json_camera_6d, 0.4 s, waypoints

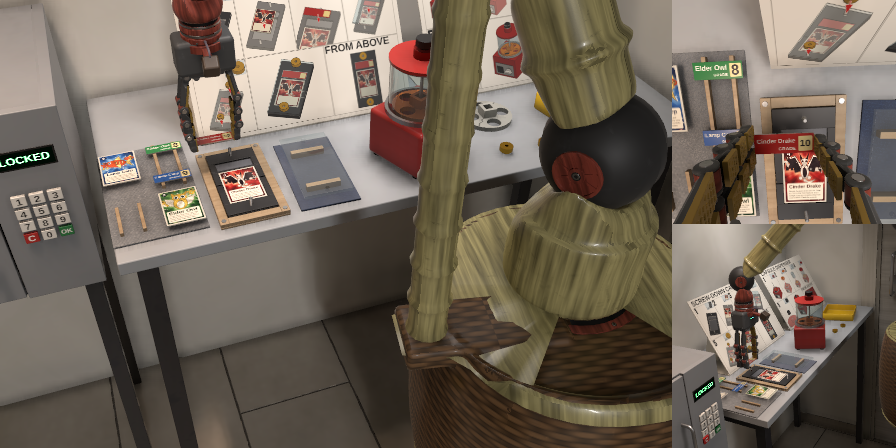R -207 -156 1246, -1 76 65, 94 -22 26, 62. Camera 775, 0 -76 -65
{"arm": {"position": [-0.207, -0.156, 1.246], "rotation": [-0.335, -0.617, 0.712, 0.942, -0.215, 0.256], "gripper": 0.062}}

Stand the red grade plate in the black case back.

{"arm": {"position": [-0.178, -0.132, 1.261], "rotation": [-0.335, -0.611, 0.717, 0.942, -0.223, 0.250], "gripper": 0.058}}
